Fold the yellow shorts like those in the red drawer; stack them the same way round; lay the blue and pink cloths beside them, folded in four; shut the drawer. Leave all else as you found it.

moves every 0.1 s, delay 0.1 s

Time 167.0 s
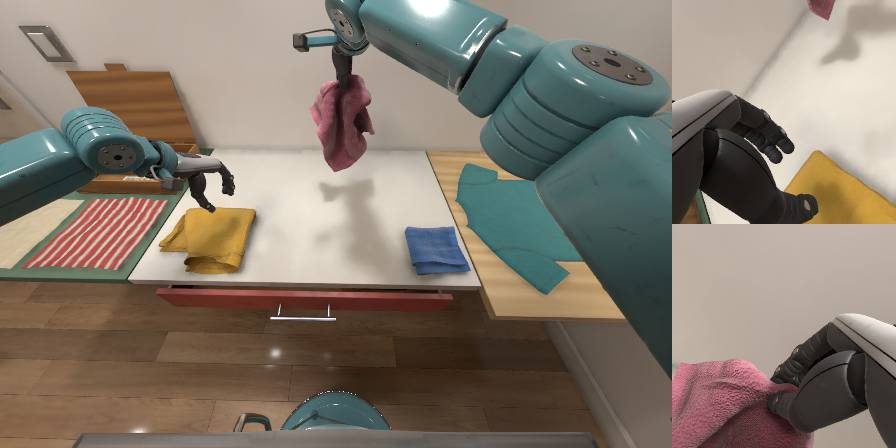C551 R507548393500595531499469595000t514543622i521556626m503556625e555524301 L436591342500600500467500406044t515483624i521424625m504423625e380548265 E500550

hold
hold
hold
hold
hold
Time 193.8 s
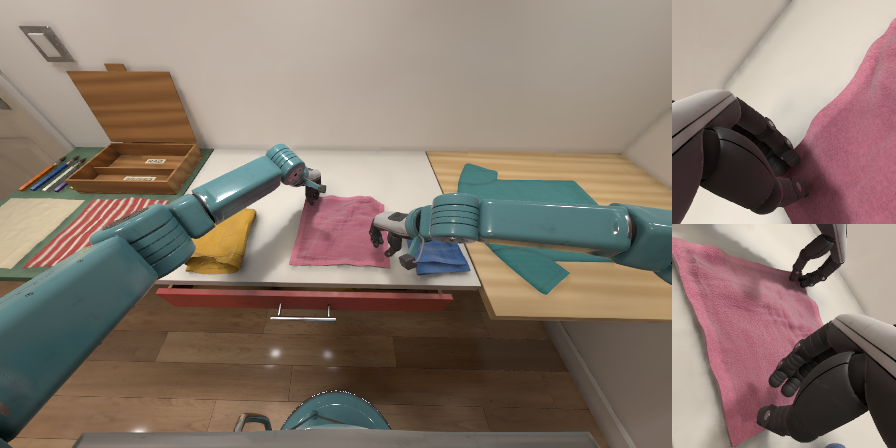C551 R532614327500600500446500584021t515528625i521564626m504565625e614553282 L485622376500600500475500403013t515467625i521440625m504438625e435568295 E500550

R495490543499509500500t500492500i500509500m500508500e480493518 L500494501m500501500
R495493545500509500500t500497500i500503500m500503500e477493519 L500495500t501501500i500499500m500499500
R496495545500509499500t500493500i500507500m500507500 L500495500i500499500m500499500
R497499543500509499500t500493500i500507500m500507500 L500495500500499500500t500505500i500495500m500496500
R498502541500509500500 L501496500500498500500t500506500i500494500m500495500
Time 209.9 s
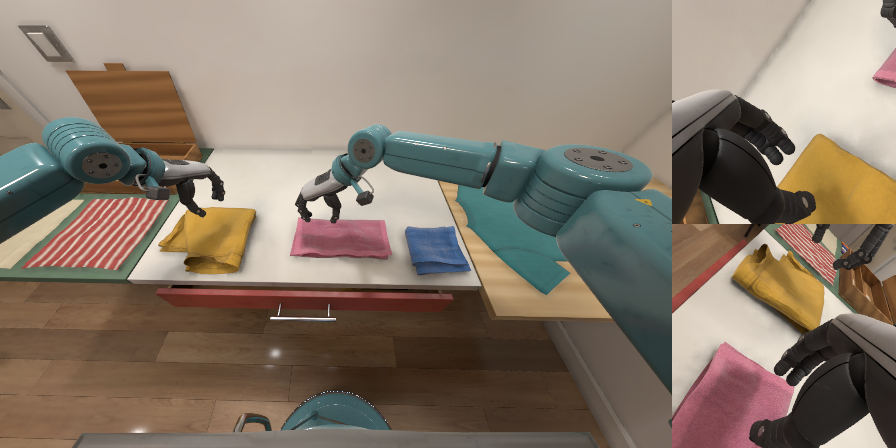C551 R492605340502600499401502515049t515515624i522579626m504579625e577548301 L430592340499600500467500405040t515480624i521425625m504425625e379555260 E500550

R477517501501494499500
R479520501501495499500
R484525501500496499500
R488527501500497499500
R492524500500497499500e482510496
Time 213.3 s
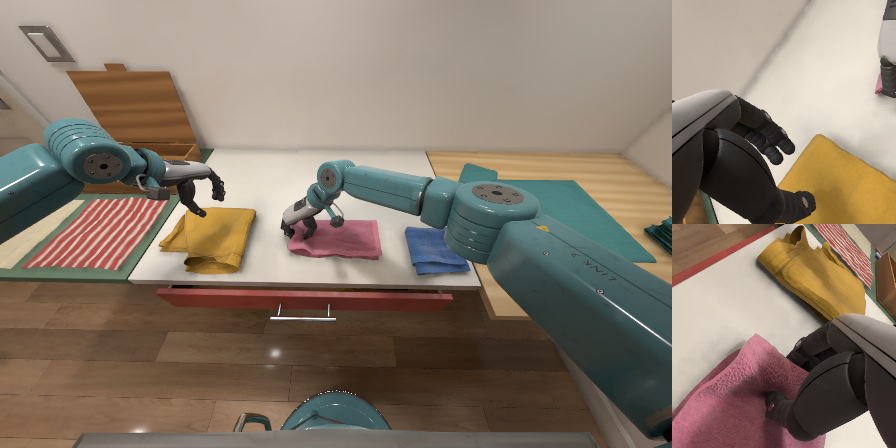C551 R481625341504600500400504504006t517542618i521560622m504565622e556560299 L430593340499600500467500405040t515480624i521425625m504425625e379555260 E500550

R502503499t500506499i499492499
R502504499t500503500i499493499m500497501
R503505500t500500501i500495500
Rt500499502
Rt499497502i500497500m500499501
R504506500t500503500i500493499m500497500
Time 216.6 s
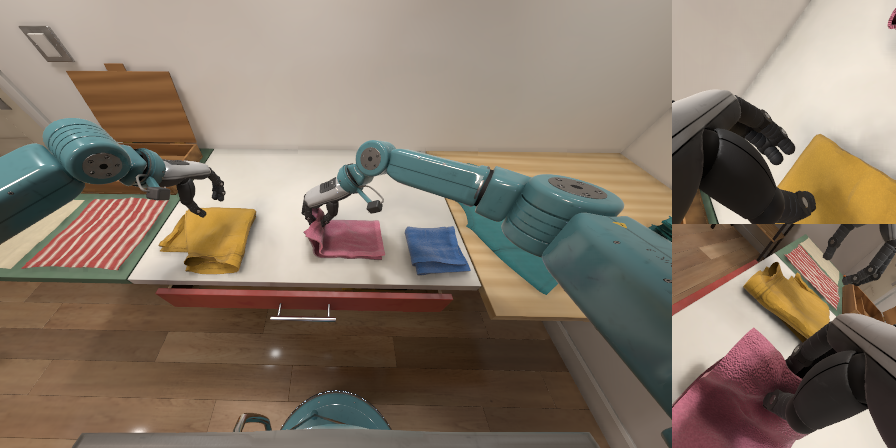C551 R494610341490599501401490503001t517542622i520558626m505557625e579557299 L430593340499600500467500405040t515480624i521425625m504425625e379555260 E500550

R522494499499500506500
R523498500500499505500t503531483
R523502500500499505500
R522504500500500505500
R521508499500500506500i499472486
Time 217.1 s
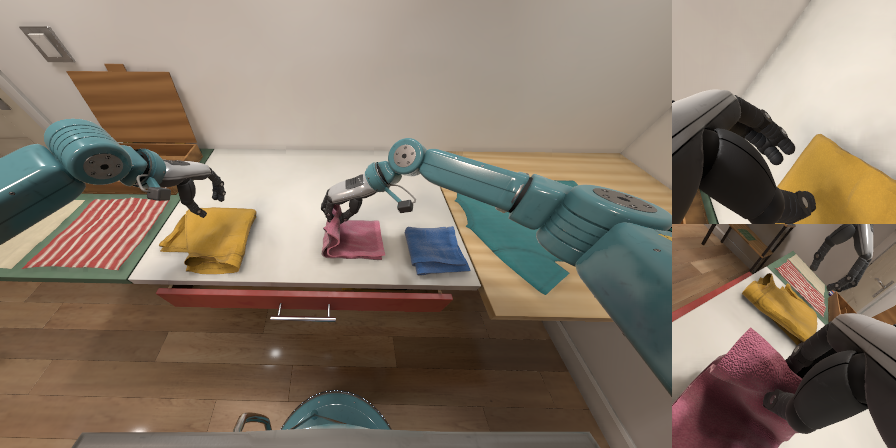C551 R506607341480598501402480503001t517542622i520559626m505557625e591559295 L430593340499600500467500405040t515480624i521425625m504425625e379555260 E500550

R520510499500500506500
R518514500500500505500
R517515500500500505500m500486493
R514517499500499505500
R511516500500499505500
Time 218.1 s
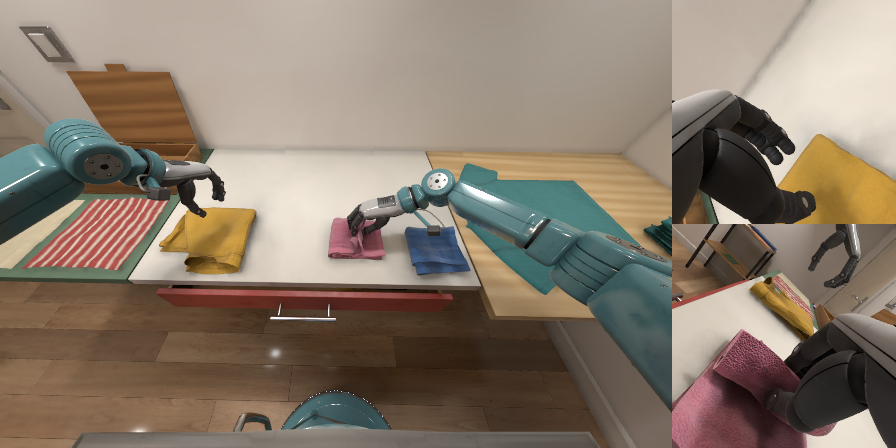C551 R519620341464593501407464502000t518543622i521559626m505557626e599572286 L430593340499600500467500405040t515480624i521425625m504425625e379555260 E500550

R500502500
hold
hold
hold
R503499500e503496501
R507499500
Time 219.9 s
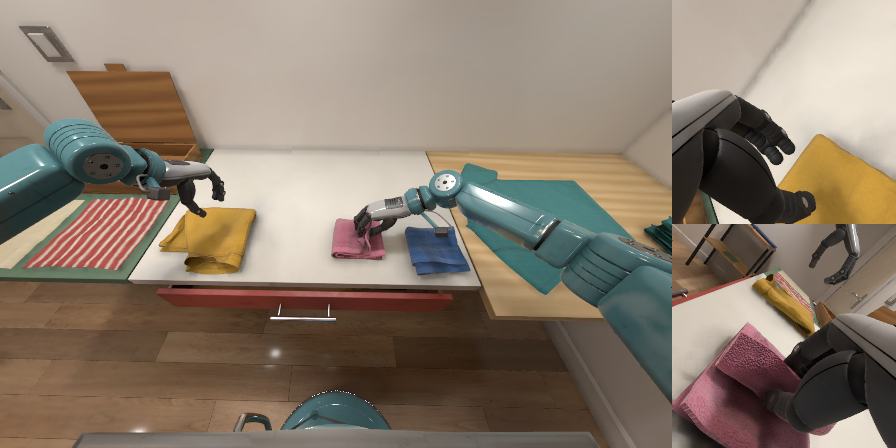C551 R524620340465594501406465503002t517542622i521560626m504559625e602571285 L430593340499600500467500405040t515480624i521425625m504425625e379555260 E500550

R504499500t498479503i501513501m500511501
R505499500499500497500t500492501i500505501m500504501
R505499500499500496500t500499500i500501500m500500501
R506499500500501496500i500498500m500499500
R506499500500501497500
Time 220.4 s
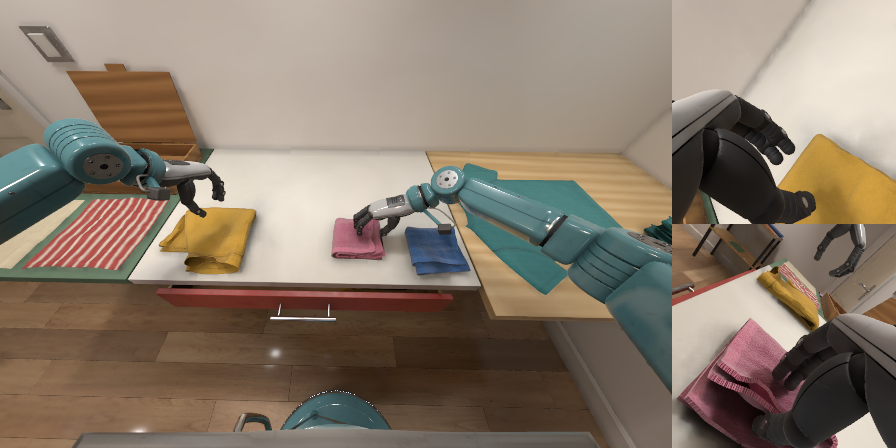C551 R527620340471596501404471504037t515521625i521573626m504573626e603568285 L430593340499600500467500405040t515480624i521425625m504425625e379555260 E500550

R507499500500501497500t500501500
R508499500500501497500
R509498500500501497500
R509496500500500496500
R509494500500500496500
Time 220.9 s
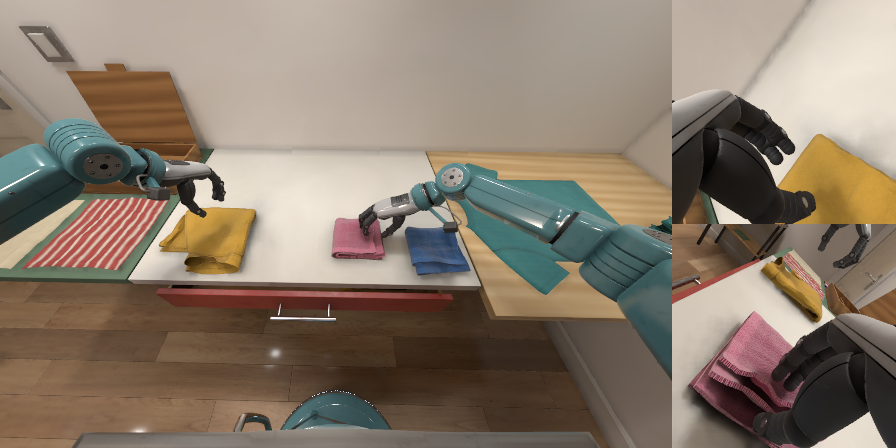C551 R531619341477597501403477506034t515522625i521571626m504572625e605566285 L430593340499600500467500405040t515480624i521425625m504425625e379555260 E500550

R510491500499501497500
R510487500499501497500
R509484500500501497500
R507480500500500496500e507484501
R506477500500500497500e506482502
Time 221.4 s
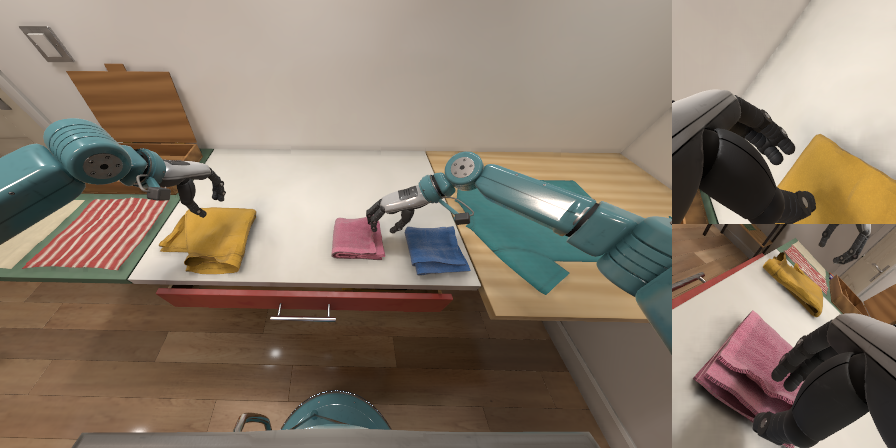C551 R536614341483599501402483507034t515522625i521571626m504572625e608562284 L430593340499600500467500405040t515480624i521425625m504425625e379555260 E500550

R503483500e503488502
Re501496500
R500500500
hold
hold
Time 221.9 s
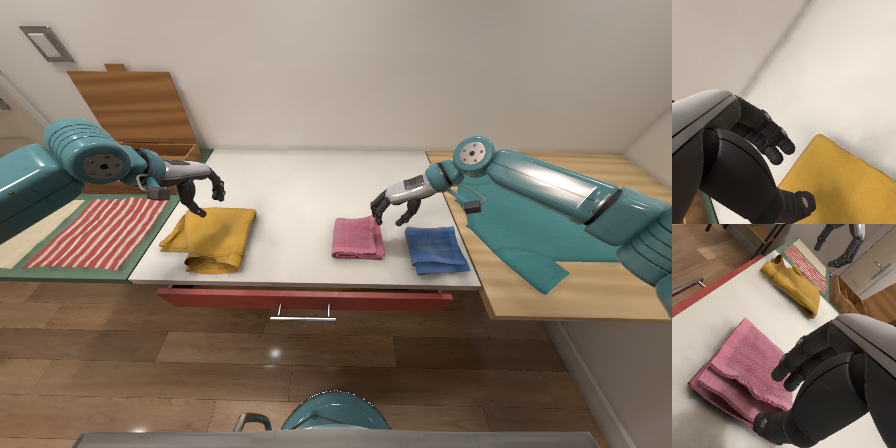C551 R537607341486599501401485507034t515522625i521571626m504572625e610557285 L430593340499600500467500405040t515480624i521425625m504425625e379555260 E500550

R501497500500504500500 L498501504t500501500
R502493500500509501500 L496502509499498500500t500502500i500499500m500499500
R504489500501514502500 L494504514499497500500
R505486499502517502500 L493506517499496500500t500502500i500498500m500498500
R505485498502518503500 L492507518499495500500
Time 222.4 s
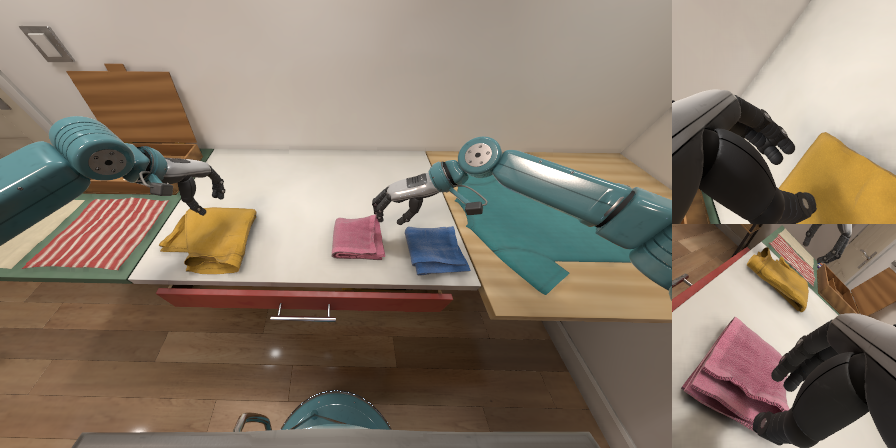C551 R538605341485599503403484518034t515522625i521571626m504572625e613555282 L429594343499600499470499405042t515481624i521425625m504425625e380556262 E500550

R505486498501519503500 L491507518499495500500t500502500i500498500m500498500
R505488499501519503500 L492508517499496500500
R504489499501519503500 L493509516499496500500t501502500i500498500m500498500
R503491498501519503500 L493509515499495500500m500499500
R503493498501519503500 L494510514499495501500t500502500m500499500
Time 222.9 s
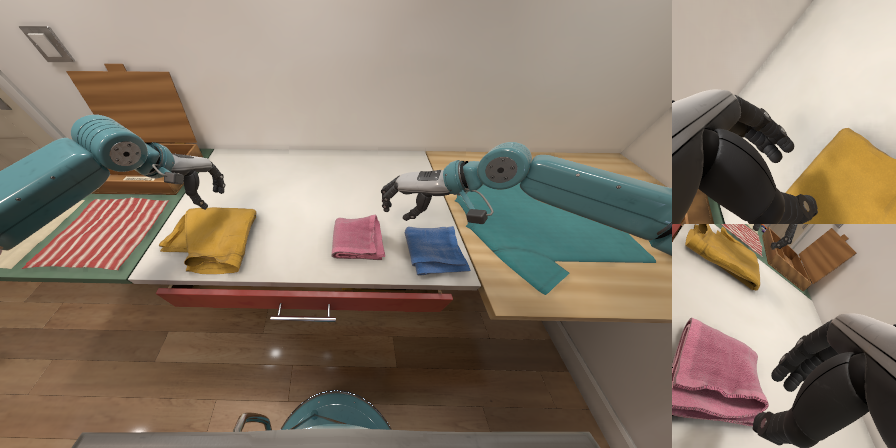C551 R541598340482598512415479549034t515522625i521571626m504572625e622551275 L425598352500600497477497403047t515484624i521422625m504422625e384558267 E500550

R502496498503518503500 L494511512499495501500m500499500
R502499499504518504500 L494511511499495500500t500502500i500498500m500498500
R501500498506517504500 L495511510499496500500
R502500498508517504500e504512491 L496512508499496500500t500502500i500498500m500498500
R501501498509517504500 L497512506499495501500
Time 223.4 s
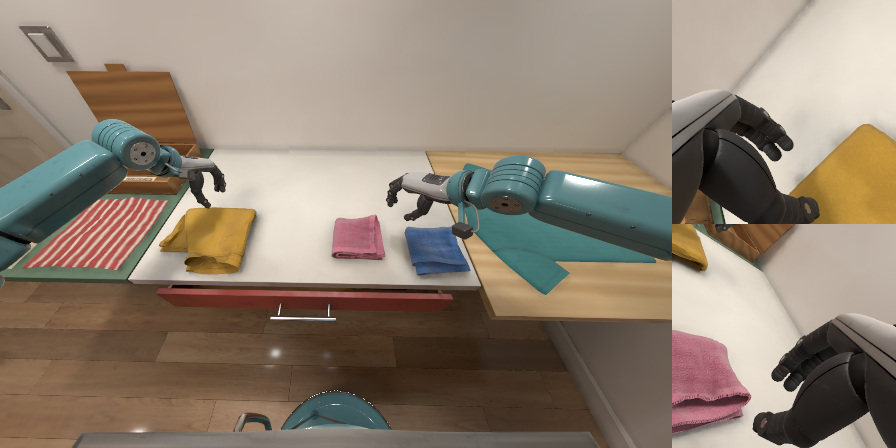C551 R542596340482596523436471571034t515522625i521571626m504572625e625552270 L421603358500600494486494401051t515486624i522420625m504420625e388560271 E500550

R501501498509517504500 L497512505499495500500
R501501498509517503500 L497512504499497500500
R501501498509517503500 L498514503500498500500
R500502498510517504500 L498515502500498500500
R500502498510517504500 L498516502
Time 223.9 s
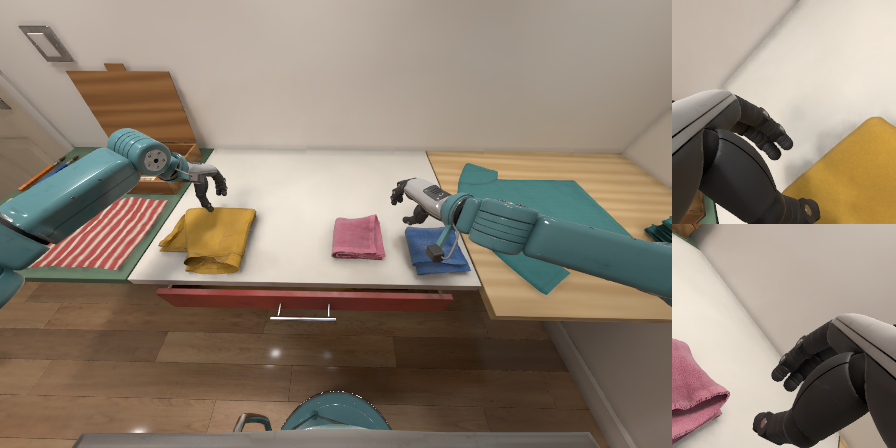C551 R542596339486589542462456581034t515522625i521571626m504572625e625562267 L420610361500600493492493401053t515487624i522419625m504419625e390563273 E500550

R499503498509516503500 L498516502500499501500
R499503498509516503500 L499517501500499501500
R500504498508515503500 L499516501
R500503498507513503500 L500514500500499500500
R499503499506509502500e488512503 L500511500
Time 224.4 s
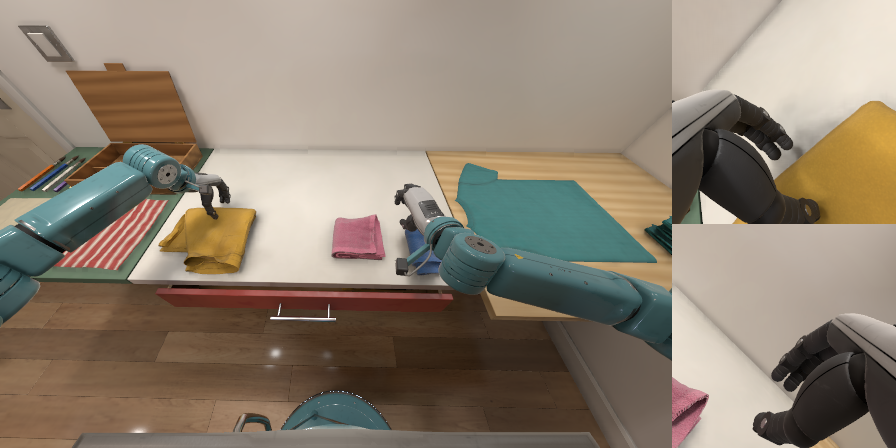C551 R543597339495581559490441580034t515522625i521571626m504572625e618575267 L419618361500600492495492400053t515487624i522419625m504419625e392566273 E500550

R499503499504506501500 L500508500500499500500
R500502500502504500500
hold
R500500500 L500500500
hold
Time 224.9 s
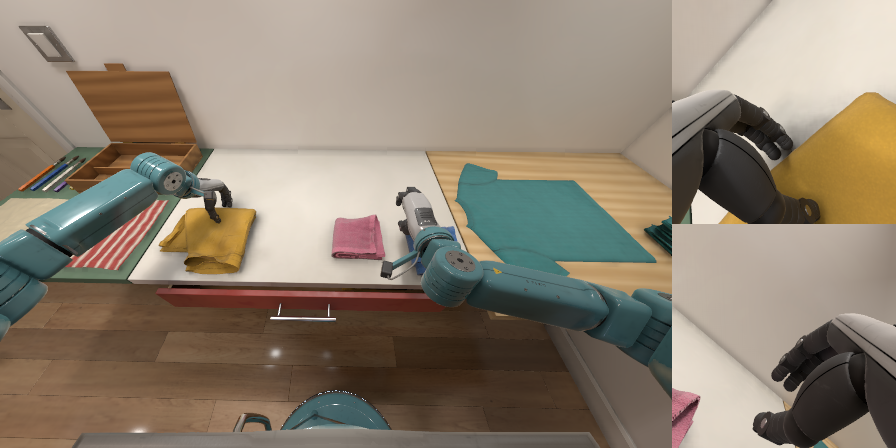C551 R543598338500577564499436577034t515522625i521571626m504572625e614579268 L419622361500600492496492400053t515487624i522419625m504419625e393567273 E500550

hold
L500501500
L500503500
L500505500
L500506499
L500506499
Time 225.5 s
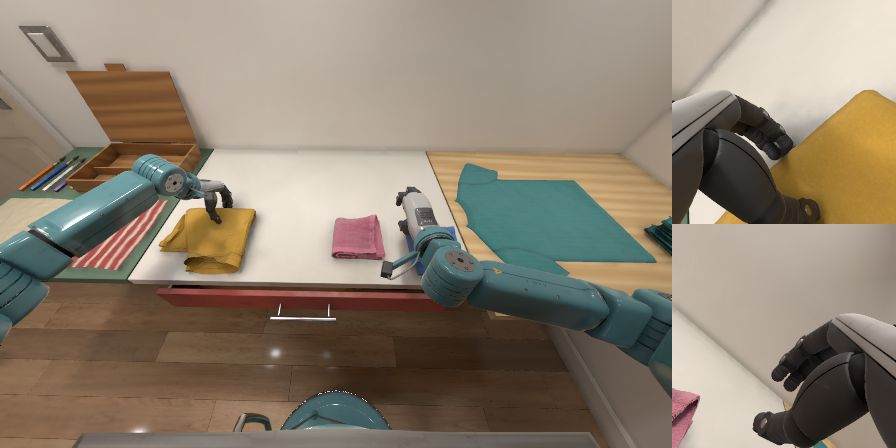C551 R543598338500577564499436577034t515522625i521571626m504572625e614579268 L419623361500600492496492400053t515487624i522419625m504419625e393568273 E500550

L500506500
L500506500
L500506499
L500506499
Lt501501501
L499506499
hold
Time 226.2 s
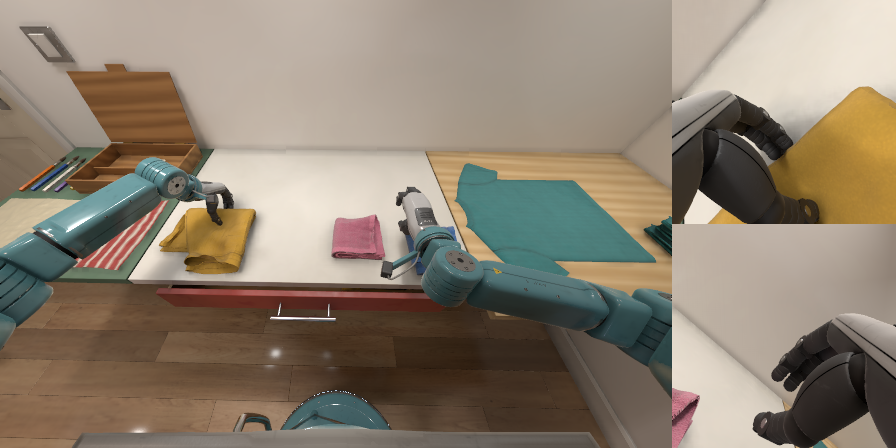C551 R543598338500577564499436577034t515522625i521571626m504572625e614579268 L419624362500600492496492400053t514487624i521419625m504419625e393569273 E500550

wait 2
L500507499500500500500t501500500i500501500m500501500
L500506498t501497500i500502500
Lt501490499i499507500m500503500
L499505497500500500500t502479496i499514498m500507498
L499505497499500500500t503468493i499520496m500511498
Lt503469492i500517496m500511498
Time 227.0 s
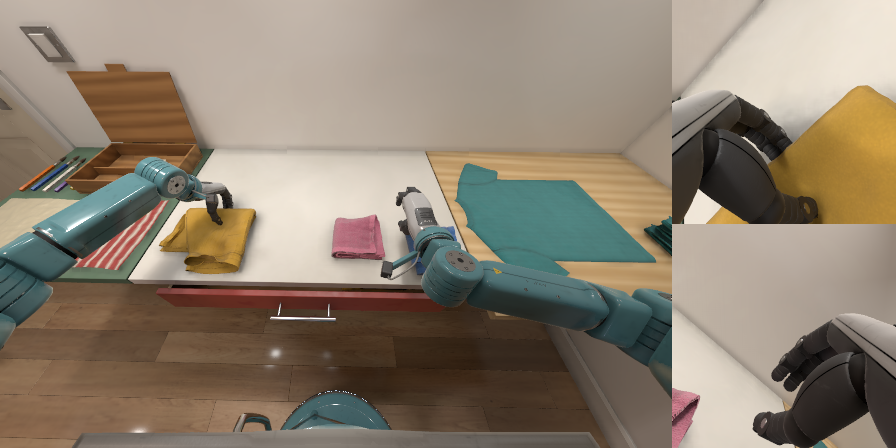C551 R543598338500577564499436577034t515522625i521571626m504572625e614579268 L419624361500600491496491400043t515483624i521426625m504422625e393568273 E500550

L500505499499500500500t502479494i500512497m500509499
L500505498t501489497i500508499m500507500
L500505497499500500500t500497500i500504500m500504500
L499505497498500500500t500499501m500502501
L499506497t500501501i500502500
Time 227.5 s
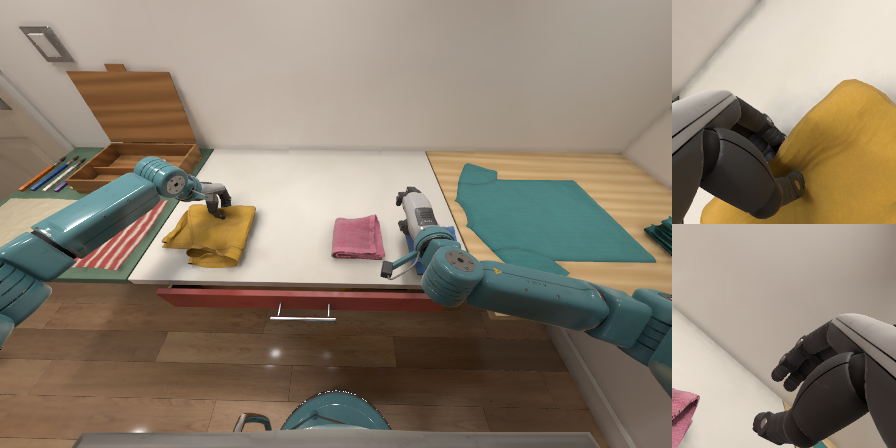C551 R543598338500577564499436577034t515522625i521571626m504572625e614579268 L419624361500600490496491401011t516462621i521438623m504434623e393568273 E500550

L499506497497500500500t500501501
L499506496m500502500
L499506496497500501500t501494499i500507499m500505499
L499505496497500501500t502486495i500512497m500507498
L499505497496500500500t503475489i499519493m500511496
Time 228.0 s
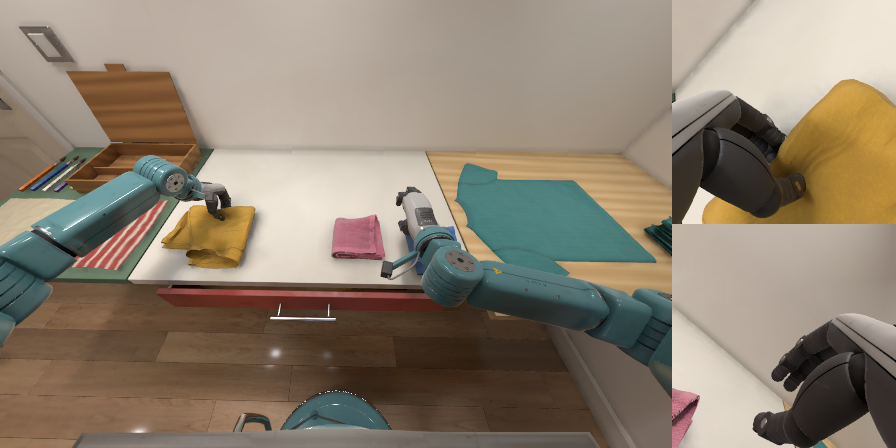C551 R543598338500577564499436577034t515522625i521571626m504572625e614579268 L419624360500599488496488401012t516463622i521438624m504435624e393568274 E500550

L499506497496500500500t504473487i499520492m500511496
L499506497496500500500t504473486i499520491
L499505496496500501500t504472486i499521491m500510497
Lt504471485i498522491
L499506496m501511496
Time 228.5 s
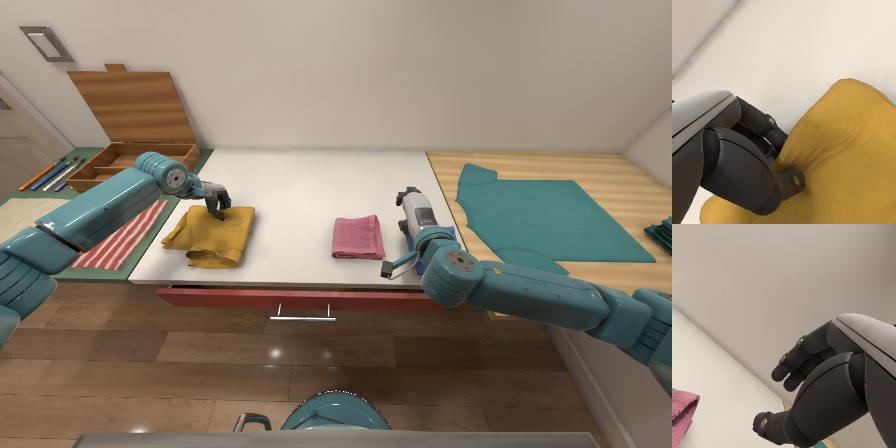C551 R543598338500577564499436577034t515522625i521571626m504572625e614579268 L419624359500598482496482402006t517461622i524441624m504439623e394567275 E500550

L499506496t503469485i495521491m501511496
L499506496t504469484i497523490
Lm500512495
L499506497t504468483m500513495
Li495523489
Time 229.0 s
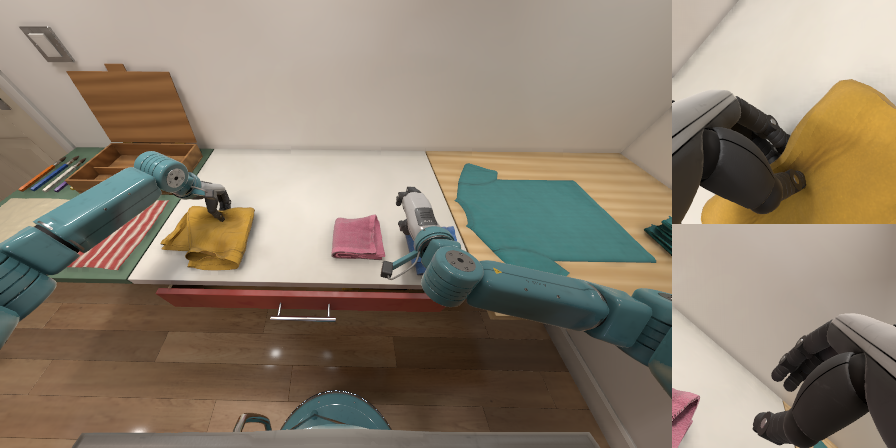C551 R543598338500577564499436577034t515522625i521571626m504572625e614579268 L419624358500598482496482402005t516461622i524442625m504441624e394567275 E500550

L499506497
hold
Lt504467483i495524489
hold
L500500500500500500500
L499499498t504466482m500513494
L499497496
L499490495i497525488
L500483496501500500500m501513494
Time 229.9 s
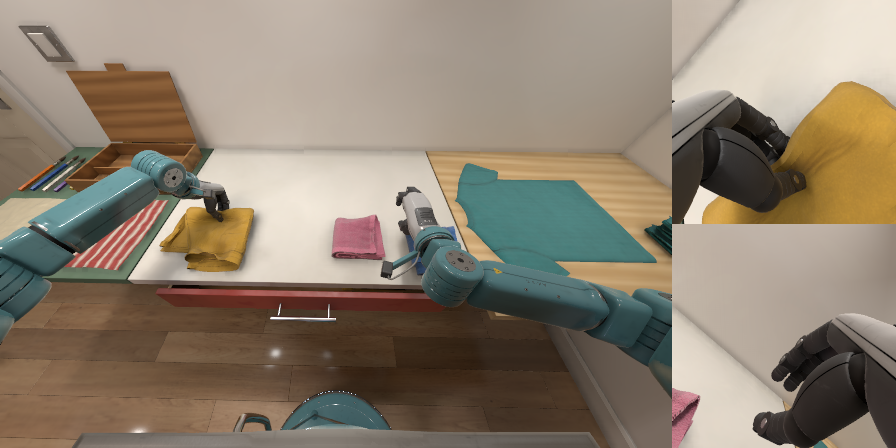C551 R543598338500577564499436577034t515522625i521571626m504572625e614579268 L419623357500598482496482402005t516462623i523442625m504442625e393567274 E500550

L500479498
L500480498501500500500t505465482
L500482498501500500500i500525488
L500485498501500500500
L500488499501500500500t505465481i500526487m501513494
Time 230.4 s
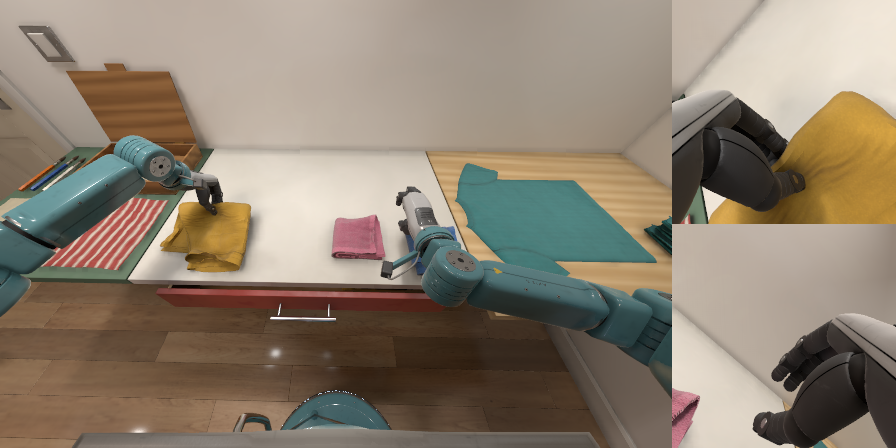C551 R543598338500577564499436577034t515522625i521571626m504572625e614579268 L419613356499599484496484401004t515462623i520442625m504442624e390564273 E500550

L500492499
hold
Lt505464481
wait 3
L500494497501500500500
L500487494502501500500
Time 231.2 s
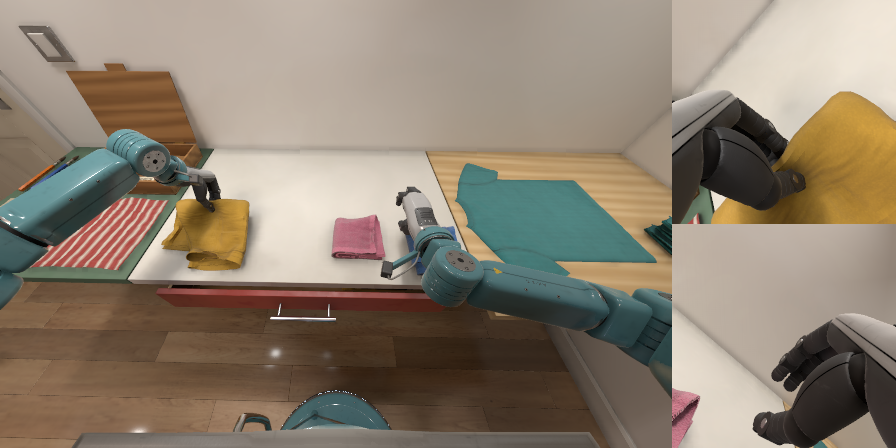C551 R543598338500577564499436577034t515522625i521571626m504572625e614579268 L419610355499599484496484401004t515462624i520442625m504443625e390563272 E500550

L501480490503502500500
L501475488503503500500
L501472488503503500500
L502471489504504500500
L502472489504504500500
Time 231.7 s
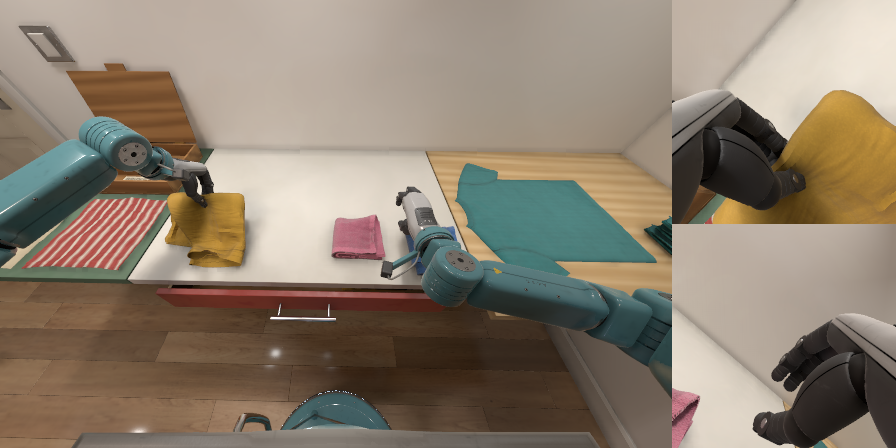C551 R543598338500577564499436577034t515522625i521571626m504572625e614579268 L419600351499599489492489401004t515461624i520442625m504443625e385559268 E500550

L502472490503505499500
L504473491502508499500
L506473492502511499500
L508473493502512499500e496488498
L510473493502512499500
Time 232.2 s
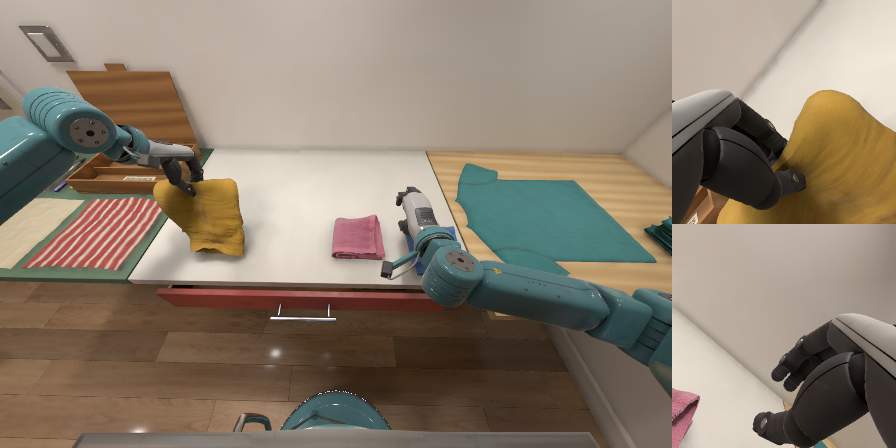C551 R543598338500577564499436577034t515522625i521571626m504572625e614579268 L421586346499600495479495402004t516461624i520442625m504443625e381555264 E500550

L512474493502513500500m500513494
L513475494502513500500
L513477496502511499500
L512481497501509499500t504464480i499527487
L510486498501507499500m502513494
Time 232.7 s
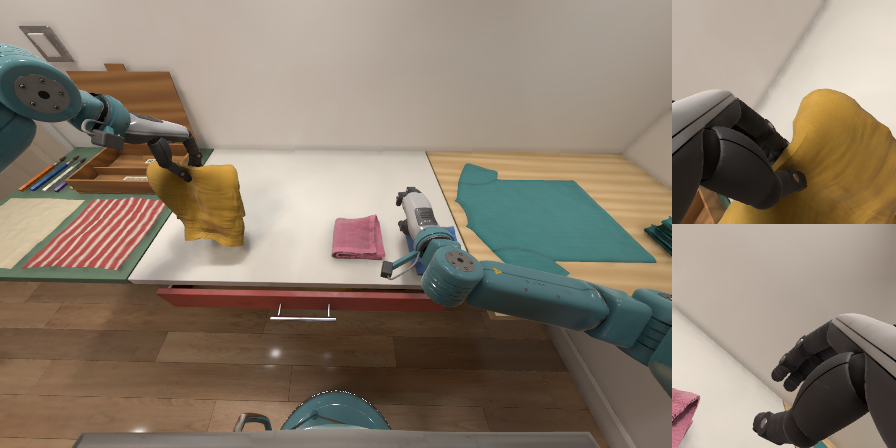C551 R543598338500577564499436577034t515522625i521571626m504572625e614579268 L427573343499600499459499409004t516461624i520442625m503444625e381550265 E500550

L507490499501505500500
L503494499501503500500
Lt503463480
hold
hold
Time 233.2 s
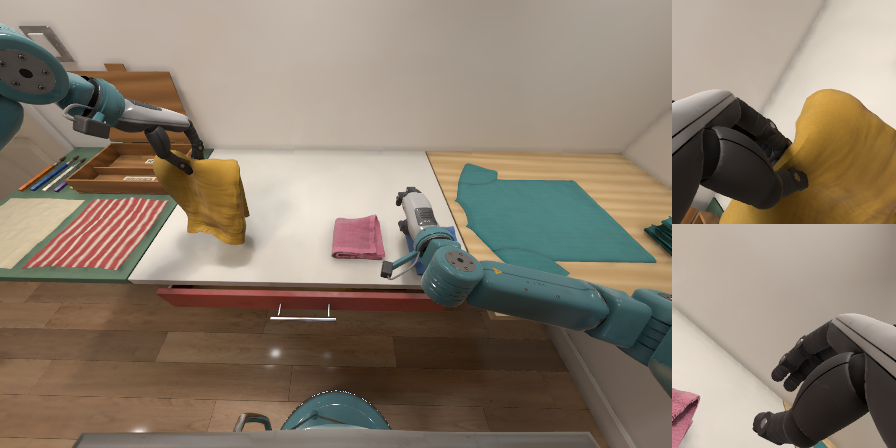C551 R543598338500577564499436577034t515522625i521571626m504572625e614579268 L430568342499600501452501413004t518462624i522443626m505444625e382549267 E500550

hold
hold
hold
hold
hold
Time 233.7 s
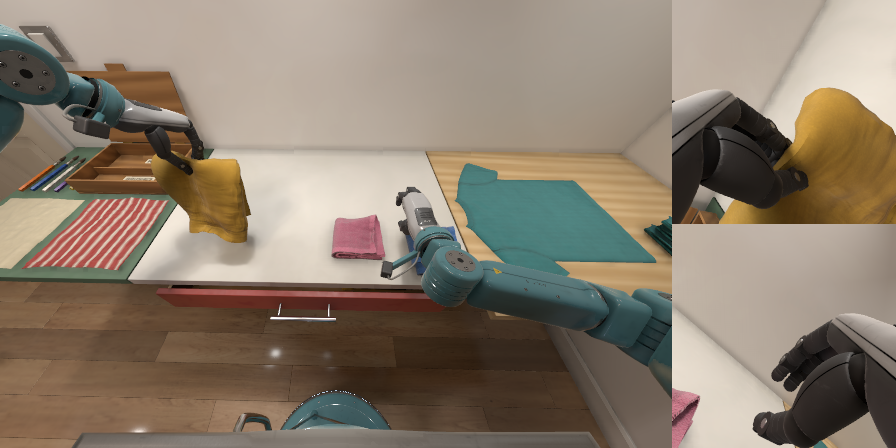C551 R543598338500577564499436577034t515522625i521571626m504572625e614579268 L430568342500600501452501412003t518462624i522443626m505444625e382549267 E500550

hold
L506499504500501500500
L512498509
L518496516500501499500
L522495520501501499500
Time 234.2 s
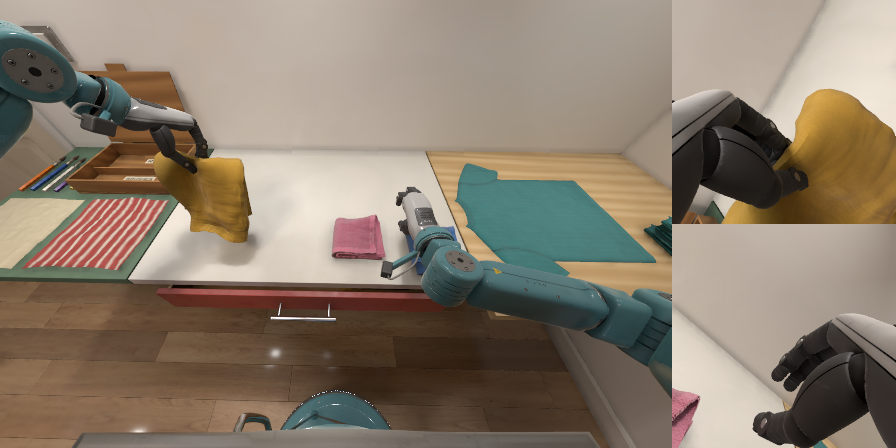C551 R543598338500577564499436577034t515522625i521571626m504572625e614579268 L433568344500600501451500413003t518462624i522443626m505444625e383550269 E500550

L525495521501502499500
L525496521
L525495522501501500500
L525495522502502500500
L525495521502502499500
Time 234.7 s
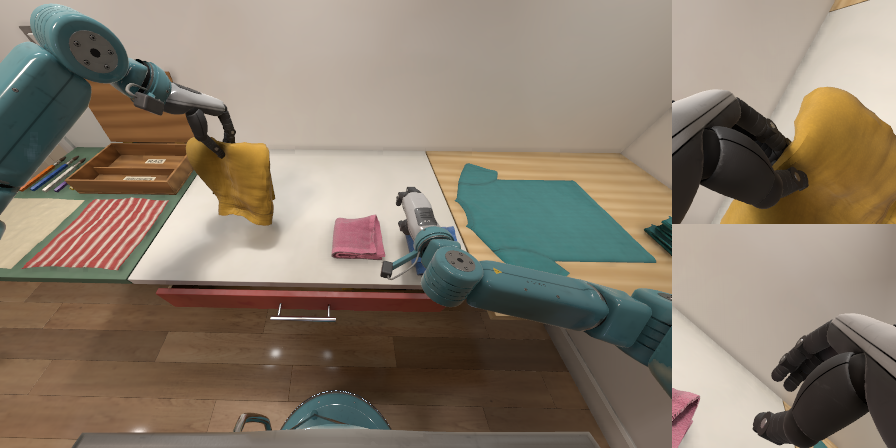C551 R543598338500577564499436577034t515522625i521571626m504572625e614579268 L445566355501600501449502414003t518462624i522443626m505444625e394549281 E500550

L525496521
L525496521501501499500m500513493
L525495522501502499500
L525495522
L525495521502501500500
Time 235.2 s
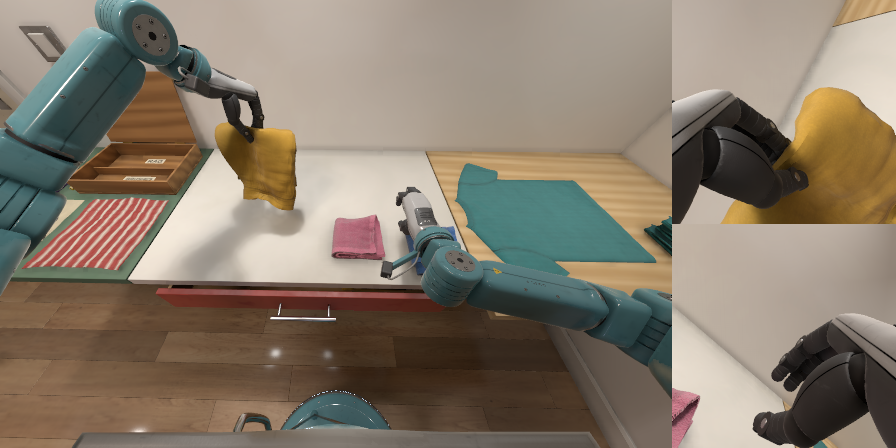C551 R543598338500577564499436577034t515522625i521571626m504572625e614579268 L458564367502600503446504416003t518462624i522443626m505444625e407547291 E500550

L525495521502502500500
L524495521502502499500
L522496519
L519497516501501499500
L514497512
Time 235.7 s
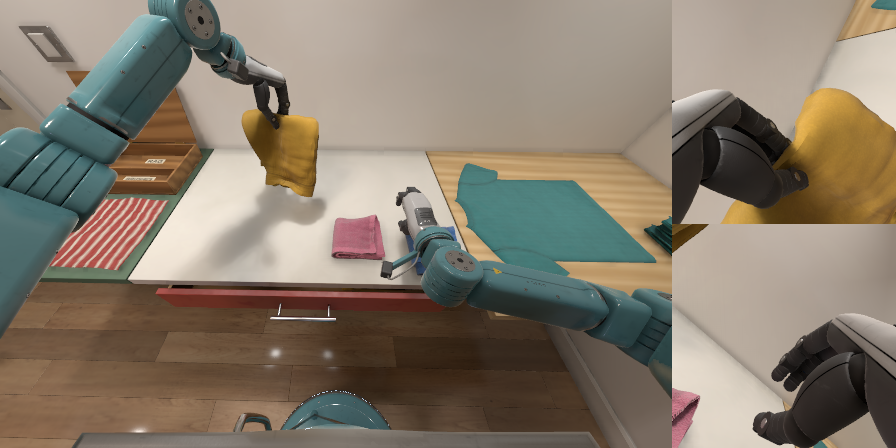C551 R543598338500577564499436577034t515522625i521571626m504572625e614579268 L470562378504600504444506417003t518462624i522443626m505444625e422542298 E500550

L510498508
L505498504
hold
hold
hold
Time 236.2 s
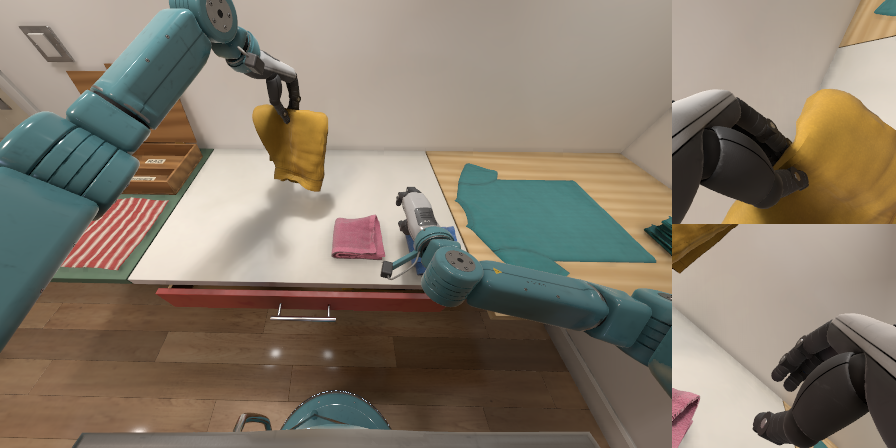C551 R543598338500577564499436577034t515522625i521571626m504572625e614579268 L475561381504600505444506418003t518462624i522443626m505444625e429540300 E500550

L500500500
B498502500
B492508500
B485515500
B477523501
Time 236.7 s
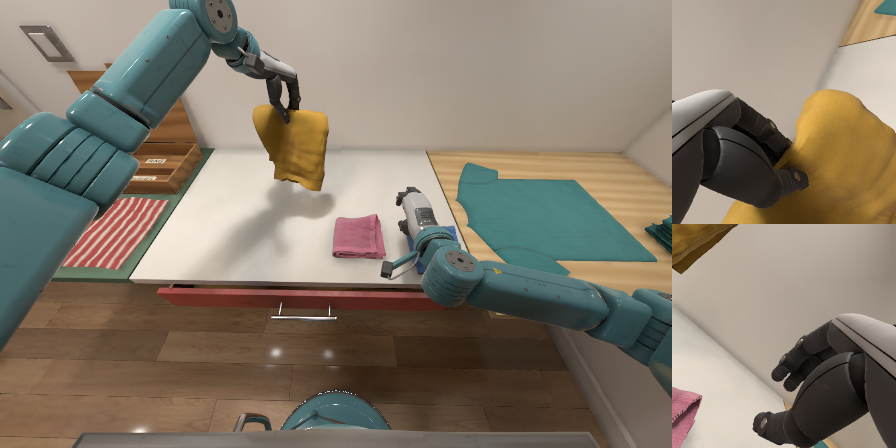C551 R543598338500577564499436577034t515522625i521571626m504572625e613579267 L475561381504600505444506418003t518462624i522443626m505444625e428540299 E500550

B470529501
B464535501
B459540501
B456543501
B454545500
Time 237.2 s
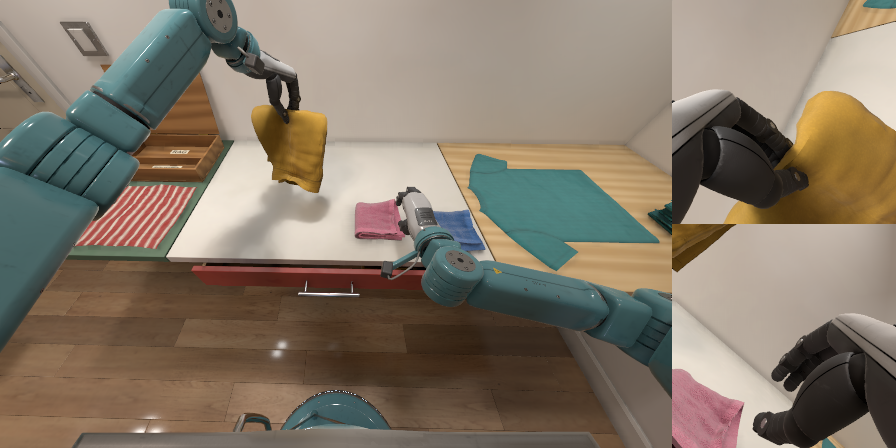C551 R543598338500577564499436577034t515522625i521571626m504572625e614579268 L475561381504600505444506418003t518462624i522443626m505444625e429540300 E500550

B453546500
B452546501
B454545501
B457542501
B461538501
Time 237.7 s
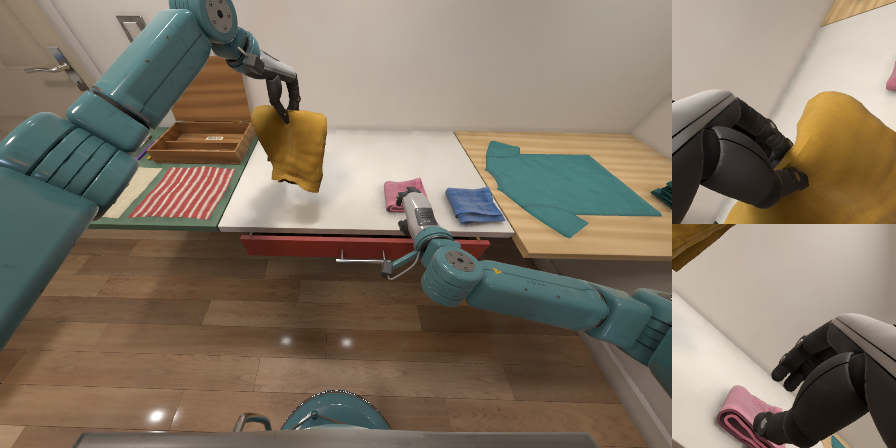C551 R543598338500577564499436577034t515522625i521571626m504572625e614579268 L475561382504600505444507418003t518462624i522443626m505444625e429540300 E500550

B466533501
B472527501
B479521500
B487514500
B494506500
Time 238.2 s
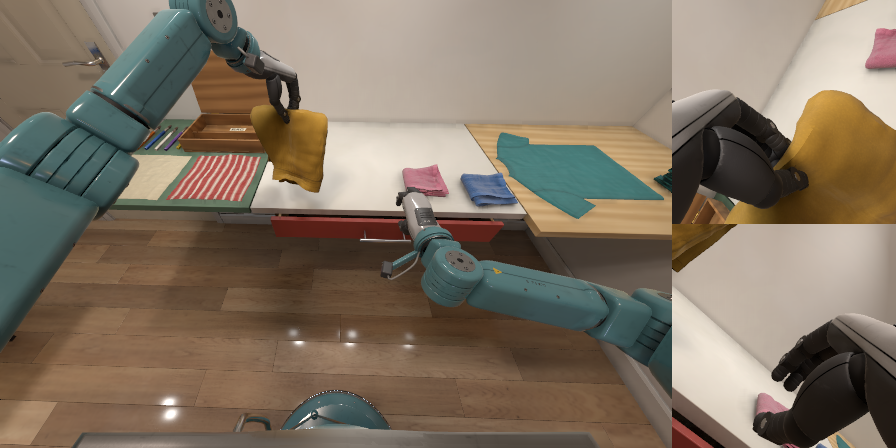C551 R543598339500577564499436577034t515522625i521571626m504572625e614579268 L475561382504600505444507418003t518462624i522443626m505444625e429540300 E500550

hold
hold
hold
hold
hold
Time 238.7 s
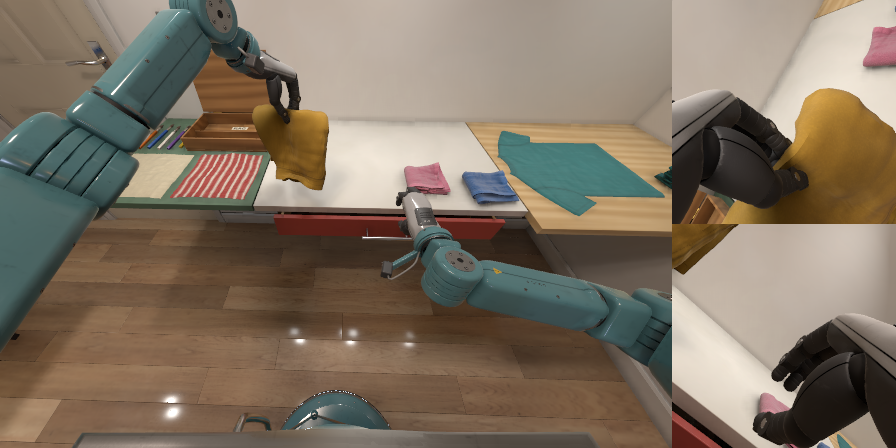C551 R543598338500577564499436577034t515522625i521571626m504572625e614579268 L475561381504600505444507418003t518462624i522443626m505444625e429540300 E500550

hold
hold
hold
hold
hold
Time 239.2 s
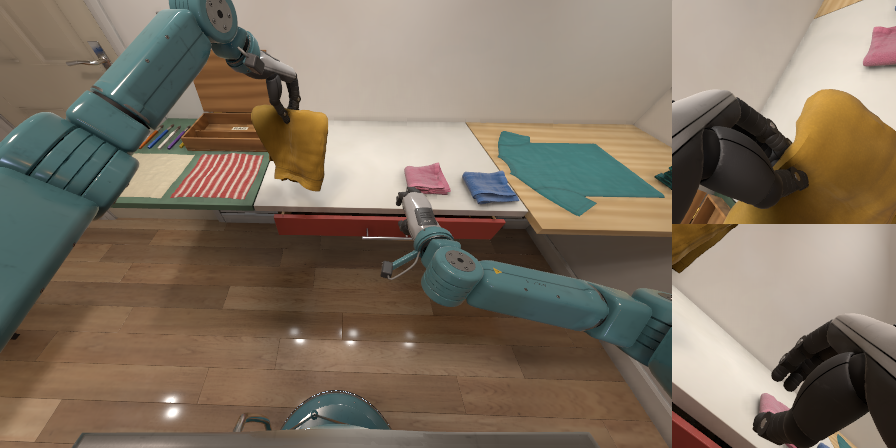C551 R543598338500577564499436577034t515522625i521571626m504572625e614579268 L475561381504600505444507418003t518462624i522443626m505444625e429540300 E500550

hold
hold
hold
hold
hold
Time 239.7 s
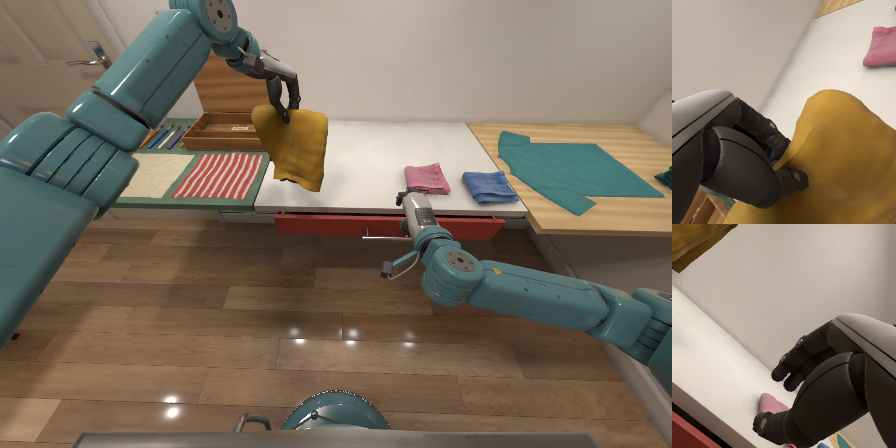C551 R543598338500577564499436577034t515522625i521571626m504572625e614579268 L475561381504600505444507418003t518462624i522443626m505444625e429540300 E500550

hold
hold
hold
hold
hold
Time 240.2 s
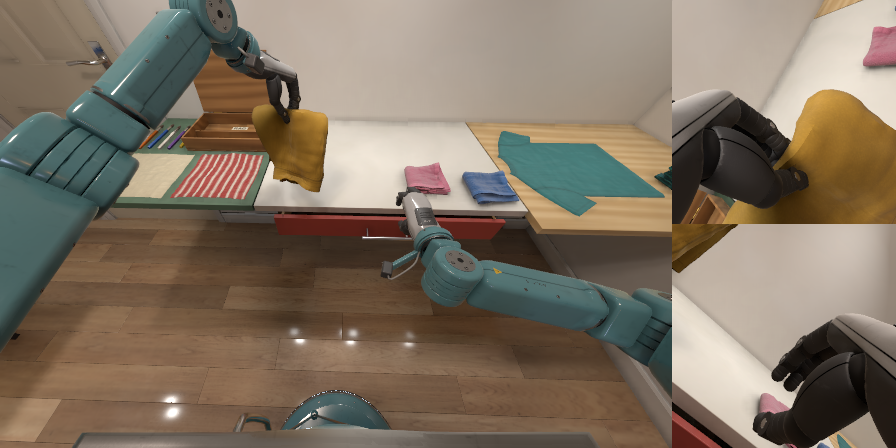C551 R543598338500577564499436577034t515522625i521571626m504572625e614579268 L475561381504600505444507418003t518462624i522443626m505444625e429540300 E500550

hold
hold
hold
hold
hold
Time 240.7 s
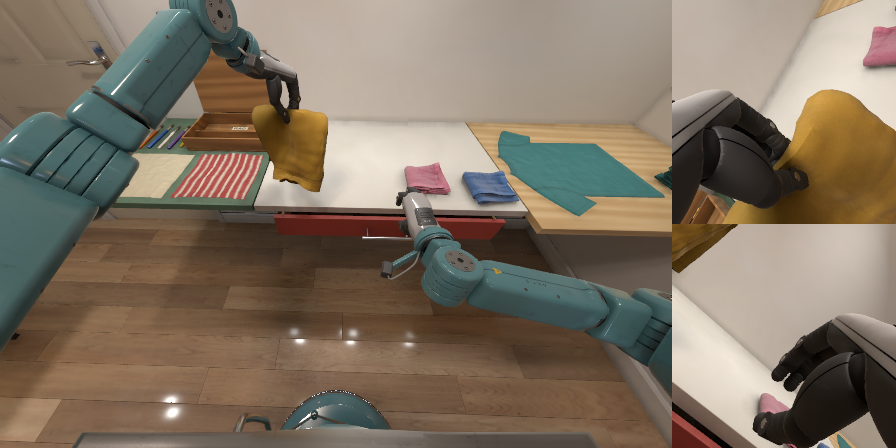C551 R543598338500577564499436577034t515522625i521571626m504572625e614579268 L475561381504600505444507418003t518462624i522443626m505444625e429540300 E500550

hold
hold
hold
hold
hold
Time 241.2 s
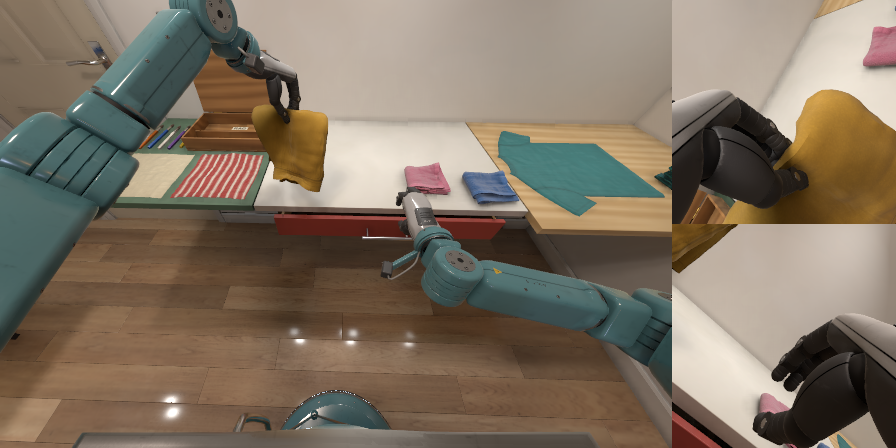C551 R543598338500577564499436577034t515522625i521571626m504572625e614579268 L475561381504600505444507418003t518462624i522443626m505444625e429540300 E500550

hold
hold
hold
hold
hold
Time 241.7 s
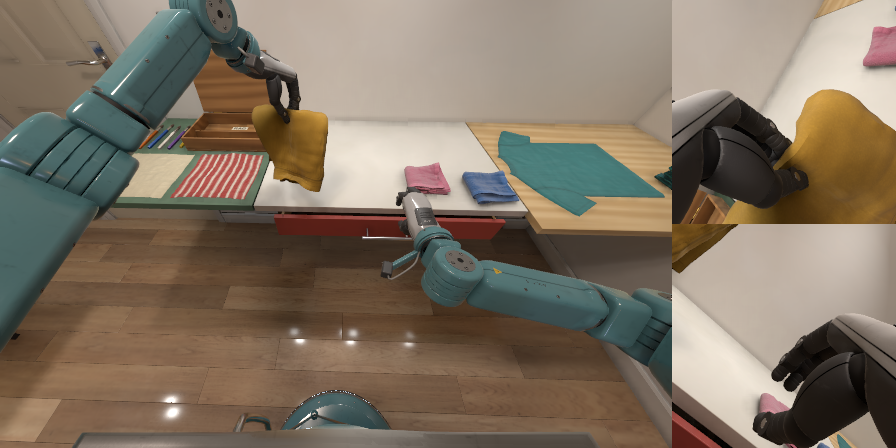C551 R543598338500577564499436577034t515522625i521571626m504572625e614579268 L475561381504600505444507418003t518462624i522443626m505444625e429540300 E500550

hold
hold
hold
R501508498501500500500
R503517496
R504529495502500500500
